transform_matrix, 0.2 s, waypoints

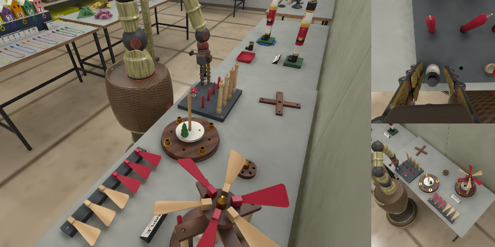R 323 244 30, 7 1 -100, 1 -100 -1, 50. Base. Camera 814 -846 726, -38 65 -66, 87 48 -3
matrix: 0.997 0.014 0.073 0.323 0.013 -1.000 0.009 0.244 0.073 -0.008 -0.997 0.030; gripper: 0.050
base: 0.000 0.000 0.000

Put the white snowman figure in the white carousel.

matrix: 0.997 0.018 0.071 0.323 0.018 -1.000 0.001 0.244 0.071 0.000 -0.997 0.030; gripper: 0.010
